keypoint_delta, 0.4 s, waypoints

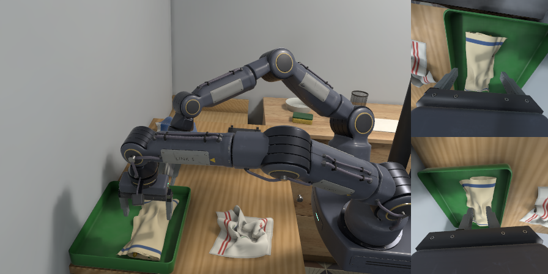R -101 598 898, -26 91 -32, 96 23 -13, 30. L -135 611 763, 0 98 20, -100 -2 8, 100. Base. Camera 706, 1 46 89, 100 -2 0

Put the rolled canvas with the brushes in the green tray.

R517486579509510520510507523 L499499511500506465498498518 B500500500
